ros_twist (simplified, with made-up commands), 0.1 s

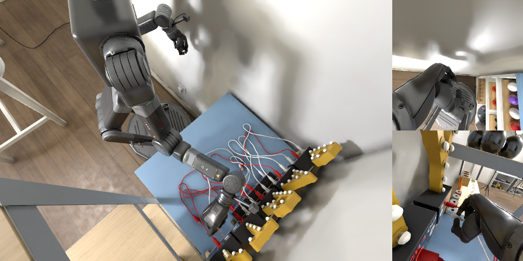R 150 -729 99, -6 -48 -87, -90 -36 26, 0, tips 19 35 106, 19 56 108, 6 45 63, -10 43 56, -22 42 51. L 260 114 110, 3 -64 -77, -54 -66 52, 8, tips 18 -31 106, 18 -63 108, 7 -44 74, -10 -41 66, -21 -39 60. Base. Camera 77 -608 940, 13 33 -94, 96 -30 3

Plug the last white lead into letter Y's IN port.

right_twist: {linear: {x: 0.019, y: -0.013, z: 0.015}, angular: {x: 0.16, y: 0.08, z: 0.26}}
right_gripper: {position: 0.000}
right_thumb: {thumb_x: 0.000, thumb_y: 0.000, thumb_z: 0.000}
right_index: {index_x: 0.000, index_y: 0.000, index_z: 0.000}
right_middle: {middle_x: 0.000, middle_y: 0.000, middle_z: 0.000}
right_ring: {ring_x: 0.000, ring_y: 0.000, ring_z: 0.000}
right_little: {little_x: 0.000, little_y: 0.000, little_z: 0.000}
left_twist: {linear: {x: 0.000, y: 0.000, z: 0.000}, angular: {x: 0.00, y: 0.00, z: 0.00}}
left_gripper: {position: 0.008}
left_thumb: {thumb_x: 0.000, thumb_y: 0.000, thumb_z: 0.000}
left_index: {index_x: 0.000, index_y: 0.000, index_z: 0.000}
left_middle: {middle_x: 0.000, middle_y: 0.000, middle_z: 0.000}
left_ring: {ring_x: 0.000, ring_y: 0.000, ring_z: 0.000}
left_little: {little_x: 0.000, little_y: 0.000, little_z: 0.000}
cmd_vel: {linear: {x: 0.000, y: 0.000}, angular: {z: 0.00}}
